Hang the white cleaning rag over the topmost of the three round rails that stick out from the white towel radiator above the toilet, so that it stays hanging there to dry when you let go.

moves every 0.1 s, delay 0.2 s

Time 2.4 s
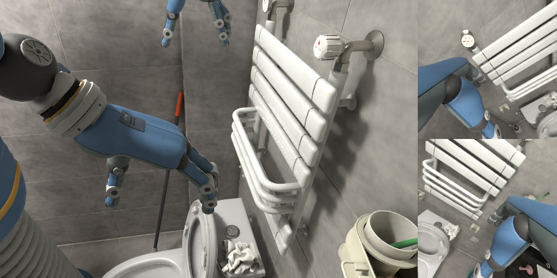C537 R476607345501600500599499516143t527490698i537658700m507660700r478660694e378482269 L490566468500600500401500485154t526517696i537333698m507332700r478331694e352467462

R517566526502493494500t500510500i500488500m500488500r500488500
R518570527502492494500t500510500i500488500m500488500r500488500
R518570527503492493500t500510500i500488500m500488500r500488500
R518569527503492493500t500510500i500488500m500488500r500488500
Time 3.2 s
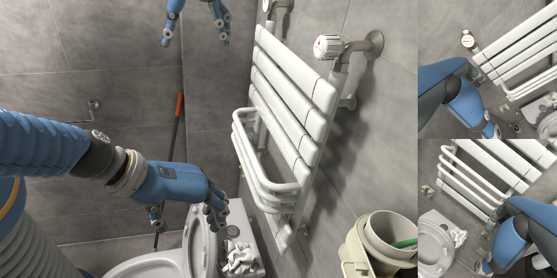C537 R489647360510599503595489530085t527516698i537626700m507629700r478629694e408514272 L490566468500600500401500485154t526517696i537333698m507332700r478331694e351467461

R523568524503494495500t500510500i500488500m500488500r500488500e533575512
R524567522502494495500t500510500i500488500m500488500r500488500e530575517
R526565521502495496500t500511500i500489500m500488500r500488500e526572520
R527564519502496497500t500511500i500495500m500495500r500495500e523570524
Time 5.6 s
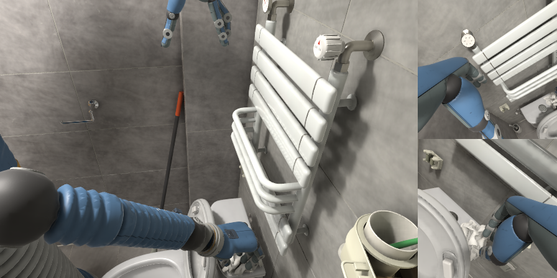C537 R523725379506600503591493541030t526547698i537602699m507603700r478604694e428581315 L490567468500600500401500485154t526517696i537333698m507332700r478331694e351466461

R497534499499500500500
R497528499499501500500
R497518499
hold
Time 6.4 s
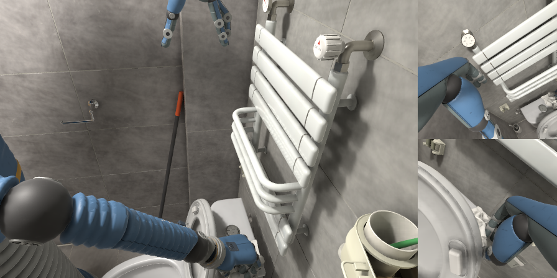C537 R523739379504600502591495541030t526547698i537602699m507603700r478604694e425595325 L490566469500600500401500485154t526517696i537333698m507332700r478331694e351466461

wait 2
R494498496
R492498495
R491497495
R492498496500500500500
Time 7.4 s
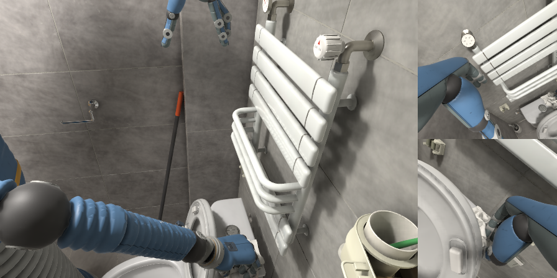C537 R523739378505600502591495541030t526547698i537602699m507603700r478604694e425594322 L490566468500600500401500485154t526517696i537333698m507332700r478331694e351466461

hold
Rt500506500i500496500m500495500r500495500
hold
Rt500506500i500496500m500495500r500495500
Rt500505500i500496500m500495500r500495500
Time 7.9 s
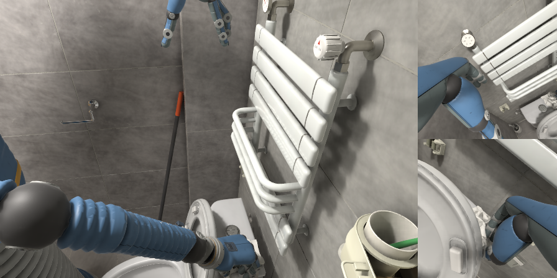C537 R523739378505600502591495541022t526551698i537599700m507599700r478600694e425594322 L490567468500600500401500485154t526517696i537333698m507332700r478331694e351466461

Rt500504500i500496500m500495500r500495500
Rt500504500i500495500m500495500r500495500
Rt500504500i500495500m500495500r500495500
Rt500504500i500495500m500495500r500495500
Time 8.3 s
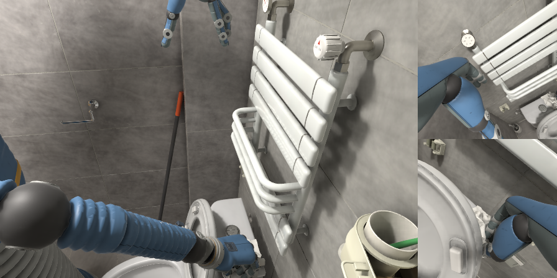C537 R523739378505600502591495541010t526557698i537594700m507592700r478593694e425594322 L490566468500600500401500485154t526517696i537333698m507332700r478331694e351466461

Rt500505500i500495500m500495500r500495500
Rt500505500i500495500m500495500r500495500
Rt500505500i500495500m500495500r500494500
Rt500505500i500494500m500494500r500494500
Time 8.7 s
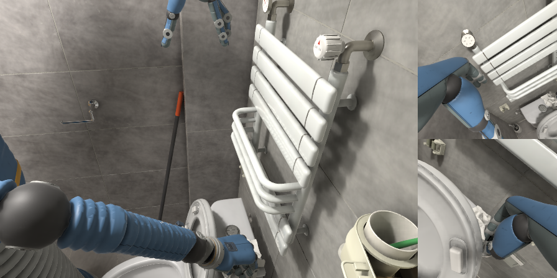C537 R523739378505600502591495541000t527562698i537588700m507587700r478587694e425594322 L490566468500600500401500485154t526517696i537333698m507332700r478331694e351466461

Rt500506500i500493500m500495500r500495500
Rt500503499i500495499m500499499
Rt501511497i500492497m500497499
Rt502518494i499489496m500496498
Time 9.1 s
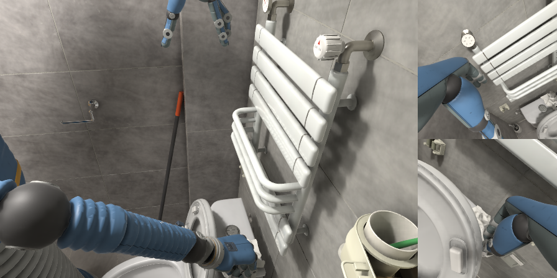C537 R523739378505600502591495541000t526562700i537585701m507581700r478581694e425594322 L490566468500600500401500485154t526517696i537333698m507332700r478331694e351466461

Rt503524493i499489496m500495498
hold
hold
hold
hold
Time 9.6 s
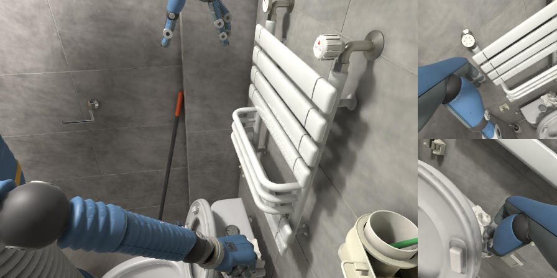C537 R523739378505600502591495541000t525562700i537583701m507577698r478581694e425594322 L490567468500600500401500485154t526517696i537333698m507332700r478331694e351466461

hold
R496493500500500499500
R498482505501501497500
R500468512502501495500e504488490
R501458516503502494500
R501453521504502492500
R498451524504503491500
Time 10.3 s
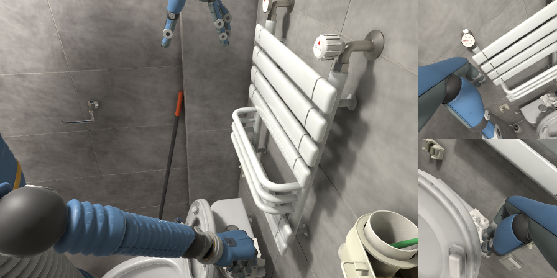C537 R524732382510599503591490540000t525562700i537583701m507577698r478581694e426591316 L490567468500600500401500485154t526517696i537333698m507332700r478331694e351466462

R496456525504502491500
R496466520504502492500
R496478513503501495500
R496488509503500497500
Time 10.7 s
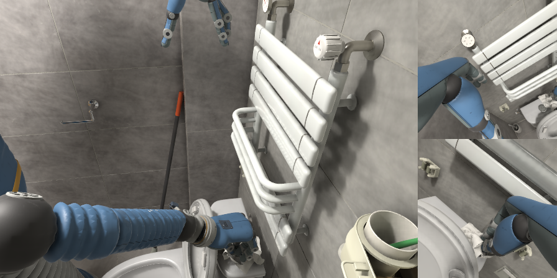C537 R524717389520598506591479537000t525562700i537583701m507577698r478581694e427586308 L490566468500600500401500485154t526517696i537333698m507332700r478331694e351466462

R492494514503499498500e494524493
R491495516503499498500e488542484
R494493509502500498500e480557473
R500490498501502497500e478558473
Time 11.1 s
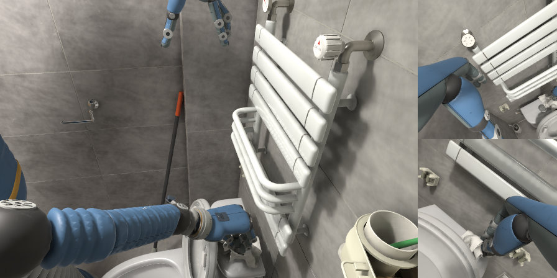C537 R523715394523597509590476536000t525562700i537583701m507577698r478581694e426590304 L490567469500600500401500485154t526517696i537333698m507332700r478331694e351466461

R503491493e479550480
R502494493501501498500e482541488
R501497496e485534495
Re490524500
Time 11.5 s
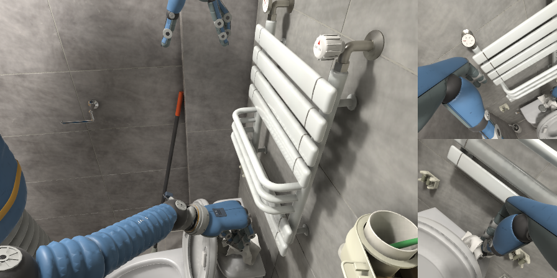C537 R523712394525597509590474535000t525562700i537583701m507577698r478581694e420604296 L490566468500600500401500485154t526517696i537333698m507332700r478331694e351466462

hold
hold
hold
R498498500
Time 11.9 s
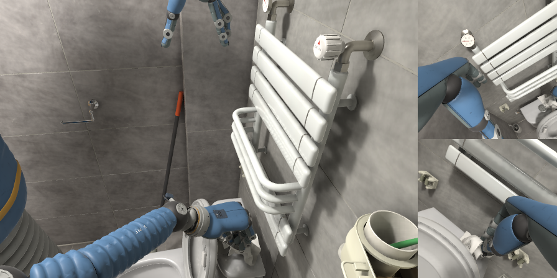C537 R524712393525596509590473535000t525562700i537583701m507577698r478581694e417610293 L490567468500600500401500485154t526517696i537333698m507332700r478331694e351467461

hold
hold
hold
hold
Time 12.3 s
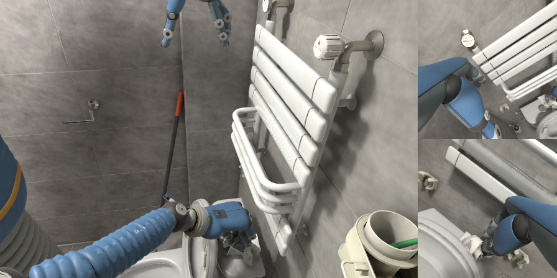C537 R524712393526596509590473535000t525562700i537583701m507577698r478581694e417610293 L490566468500600500401500485154t526517696i537333698m507332700r478331694e351467461

hold
R499498501
R500498502
hold
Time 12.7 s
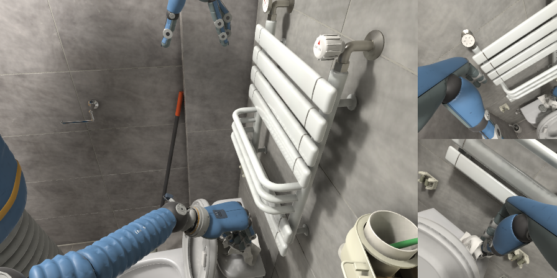C537 R524712393526596509590473535000t525562700i537583701m507577698r478581694e417610293 L490566468500600500401500485154t526517696i537333698m507332700r478331694e351467461

hold
hold
hold
hold
hold
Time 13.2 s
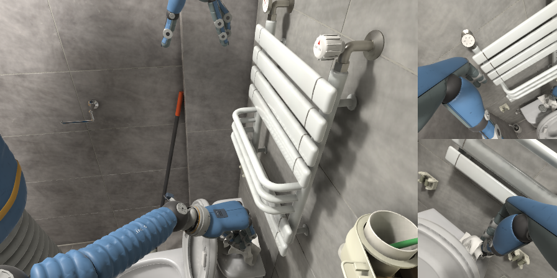C537 R524712394526596509590473535000t525562700i537583701m507577698r478581694e418610294 L490566468500600500401500485154t526517696i537333698m507332700r478331694e351467461

hold
R496487503500505500500
R493474506500511500500
R488457512500517500500e509486514
R484445516500522499500e513478520
R481437519500523497500e519464527
R479432522499522493500e522454534
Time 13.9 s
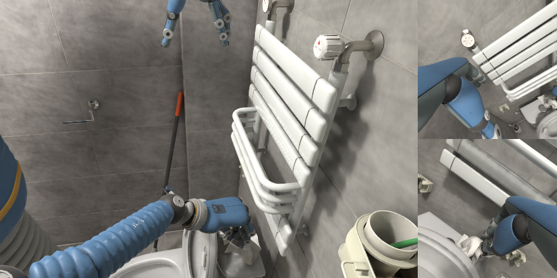C537 R523705395527596507593472524000t525562700i537583701m507577698r478581694e419607294 L490567468500600500401500485154t526517696i537333698m507332700r478331694e351466461

R477430523499519490500e524445540
R477429524498517487500e521444543
R478428523498514486500e518446545
R480427521497511486500e515443546
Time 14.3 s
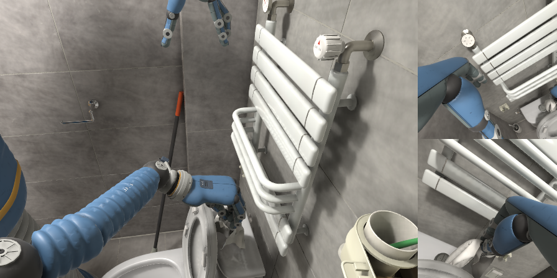C537 R517685402536593502593464502000t525562700i537583701m507577698r478581694e425593303 L490567469500600500401500485154t526517696i537333698m507332700r478331694e351466461

R483426518497508486500e512435544
R486425515497506486500e509425545 Le512507503
R490424512497503486500e504419544
R493423509497501486500e498412543
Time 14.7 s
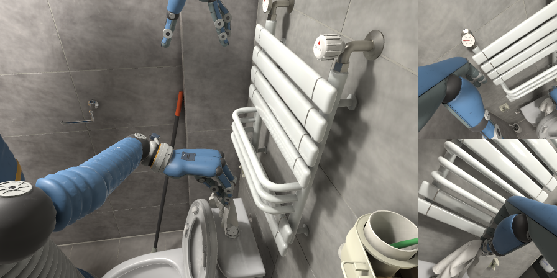C537 R512663408551586497586449492000t525562700i537583701m507577698r478581694e429574314 L490567469500600500401500485154t526517696i537333698m507332700r478331694e351467461

R496422506497500486500e492411541
R497422505497499486500e485411544
R497422504497499487500e478412546
R497422503497499487500e473418544
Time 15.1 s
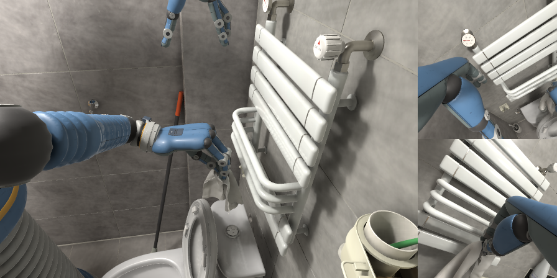C537 R510640411564577495576436492000t524562700i537583701m507577698r478581694e428547326 L490567469500600500401500485154t526517696i537333698m507332700r478331694e351466462

R498422503497499487500e470426541
R498422502498499487500e472439529
R499422501498499487500
R499422501498499487500
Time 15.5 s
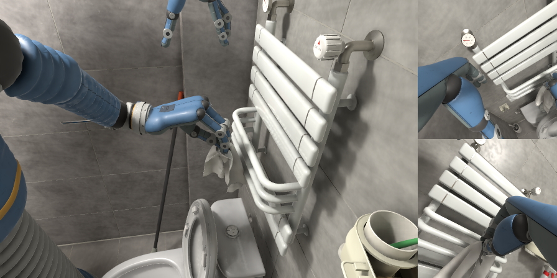C537 R510613413576565496565424496000t524562700i537583700m507577698r478581694e419522337 L490567469500600500401500485154t526517696i537333698m507332700r478331694e351466462

R499423500499499488500
R499423500499498488500 L499498498
R499423499500498488500e484471492
R499424499499497489500e478466497
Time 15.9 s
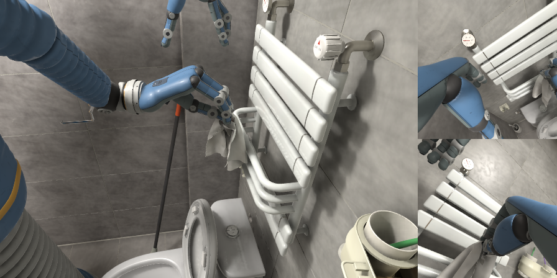C537 R511592414583556496556417497000t524562700i537583700m507577698r478581694e412508338 L490567469500600500401500485154t526517696i537333698m507332700r478331694e351466462

R499424498500497489500e473464503
R500424498500497489500
R499425498500498489500
R499430498500498490500
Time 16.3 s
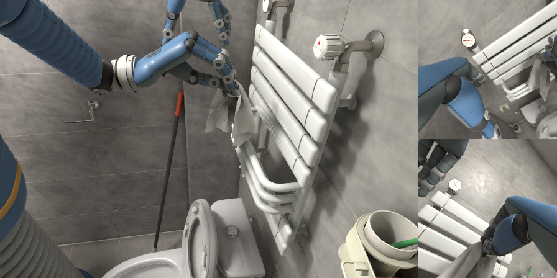C537 R511569414589546499546411500000t524562700i537583700m507577698r478581694e403495336 L490567469500600500401500485154t526517696i537333698m507332700r478331694e351467462

R499441498500499491500
R500454498500499493500
R499471498
hold
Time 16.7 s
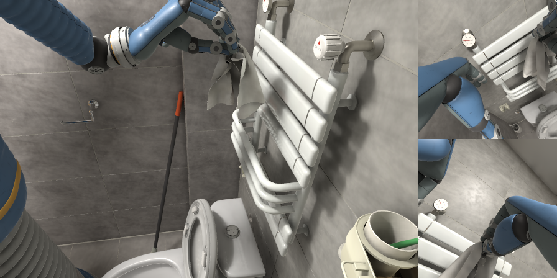C537 R512548414593537501537407501000t524562700i537582700m507577698r478581694e397487334 L490566469500600500401500485154t526517696i537333698m507332700r478331694e351467462

hold
hold
hold
R499499498500500499500
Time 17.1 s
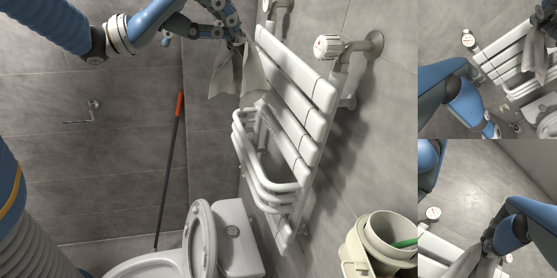C537 R512543414594535501535406501000t524562700i537582700m507577698r478581694e395486334 L490567469500600500401500485154t526517696i537333698m507332700r478331694e351467462

hold
hold
hold
hold
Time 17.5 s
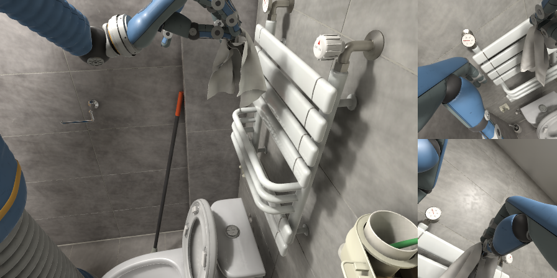C537 R512543414594534501534406501000t524562700i537582700m507577698r478581694e396486334 L490567469500600500401500485154t526517696i537333698m507332700r478331694e351467462

hold
hold
hold
hold
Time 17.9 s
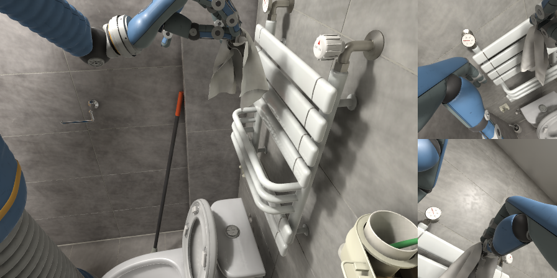C537 R512543414594534501534406501000t524562700i537582700m507577698r478581694e396486334 L490567469500600500401500485154t526517696i537333698m507332700r478331694e351467462

hold
hold
hold
hold
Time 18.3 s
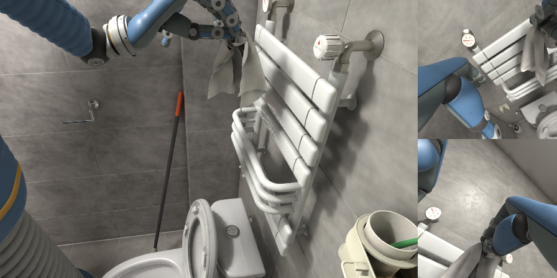C537 R512543414594534501534406501000t524562700i537582700m507577698r478581694e396486334 L490567469500600500401500485154t526517696i537333698m507332700r478331694e351467462

hold
hold
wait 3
R512503500
R526509502
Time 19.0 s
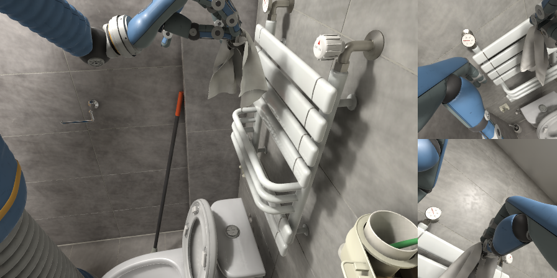C537 R512543414594534501534406501000t524562700i537582700m507577698r478581694e396486334 L490567469500600500401500485154t526517696i537333698m507332700r478331694e351467462

R542516504e518525525
R550522506e520531529
R549529506
R542537506
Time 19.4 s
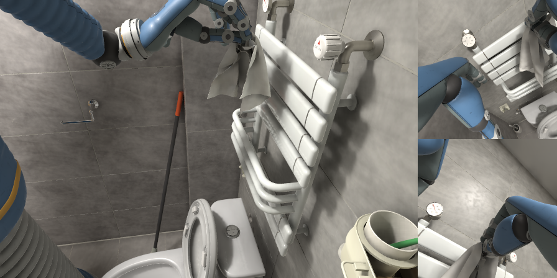C537 R523547415594534501534406501000t524562700i537582700m507577698r478581694e399491339 L490566469500600500401500485154t526517696i537333698m507332700r478331694e351467462

R529548503
R517557501
R507564499
R502568499i500489496
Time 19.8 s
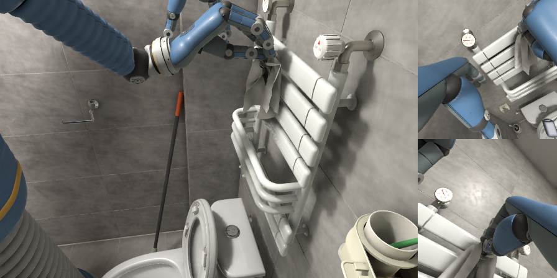C537 R535560417594535501535406501000t524562700i537582700m507577698r478581694e406502345 L490567469500600500401500485154t526517696i537333698m507332700r478331694e351466461

R500569498
R499569499i499489496
R498568499
R496567498e519557513
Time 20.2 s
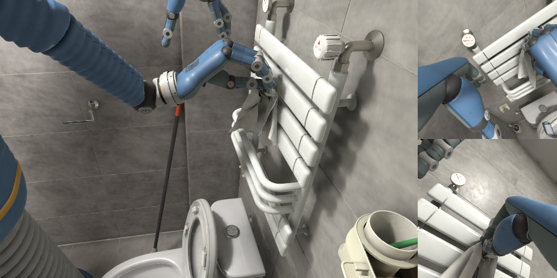C537 R535581418594534501534406501000t524562700i538582700m507577698r478581694e413516350 L490567469500600500401500485154t526517696i537333698m507332700r478331694e351466462

R488563497e516553511
R477558495500501501500e513545507
R461546493e507530508
R448535491e504519506
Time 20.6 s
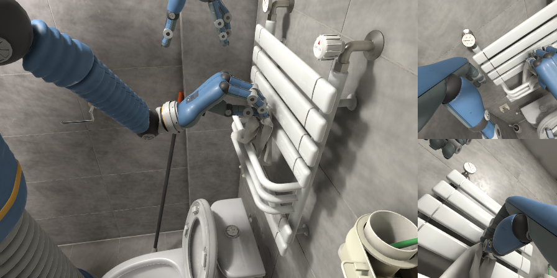C537 R533602417594534501534406501000t524562700i537582700m507577698r478581694e417530354 L490567469500600500401500485154t526517696i537333698m507332700r478331694e351466462

R445535491
R449541492
R462551494
R475558495
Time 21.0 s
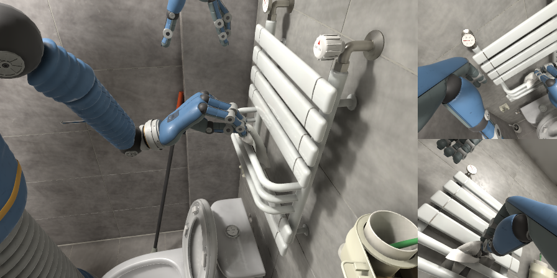C537 R518614415594534501534406501000t524562700i537582700m507577698r478581694e418535355 L489566469500600500401500485154t526517696i537333698m507332700r478331694e351466462

R493557498
R507553499500500500500
R515542501
R516532501e500537508
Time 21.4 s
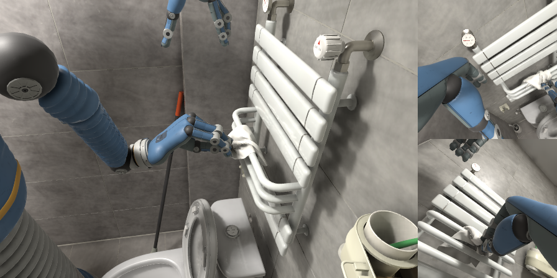C537 R513632414594534501534406501000t524562700i537582700m507577698r478581694e420549359 L490567469500600500401500485154t526517696i537333698m507332700r478331694e351467462

R511518500
hold
hold
hold
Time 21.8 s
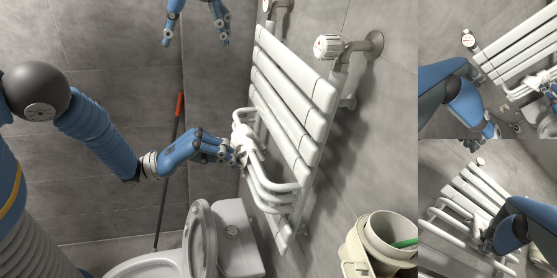C537 R518640415594533501533406501000t524562700i537582700m507577698r478581694e419558362 L490566469500600500401500485154t526517696i537333698m507332700r478331694e351466461

hold
hold
hold
hold
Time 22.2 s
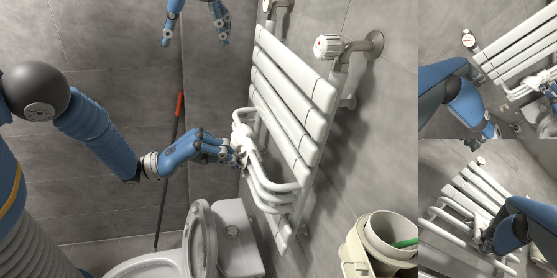C537 R518640415594534501534406501000t524562700i537582700m507577698r478581694e419558361 L490567469500600500401500485154t526517696i537333698m507332700r478331694e351466462

R500498498
R500498497
hold
hold
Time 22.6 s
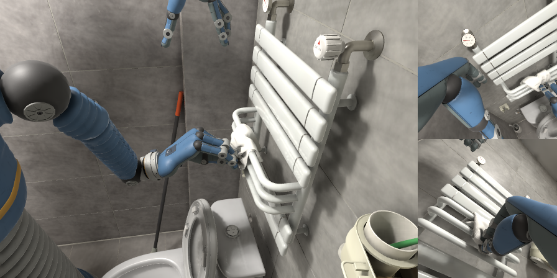C537 R518640415594534501534406501000t524562700i537582700m507577698r478581694e419557361 L490567469500600500401500485154t526517696i537333698m507332700r478331694e351466462

hold
hold
hold
hold
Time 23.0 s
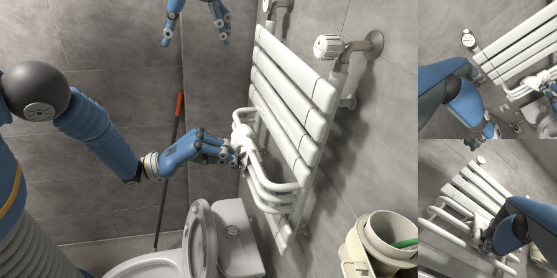C537 R518640414594534501534406501000t524562700i537582700m507577698r478581694e420557361 L490567469500600500401500485154t526517696i537333698m507332700r478331694e351466462

hold
hold
hold
hold
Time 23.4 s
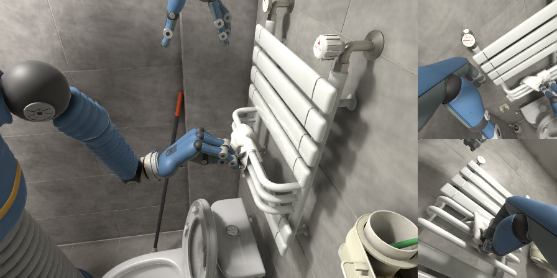C537 R518640414594534501534406501000t524562700i537582700m507577698r478581694e420557361 L490567469500600500401500485154t526517696i537333698m507332700r478331694e351466462

hold
hold
hold
hold
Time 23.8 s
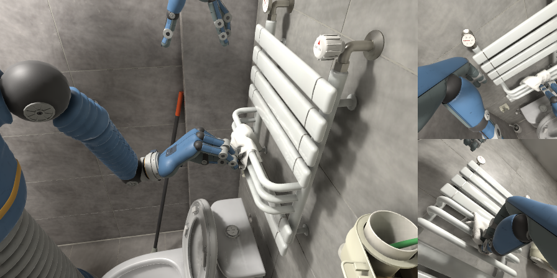C537 R518640414594534501534406501000t524562700i537582700m507577698r478581694e420557361 L490567469500600500401500485154t526517696i537333698m507332700r478331694e351466462

hold
Rt504518494i500497499m500503500r500503500
Rt503502497i500506500m500514502r500511500
Rt502487499i500517500m499527505r500513499
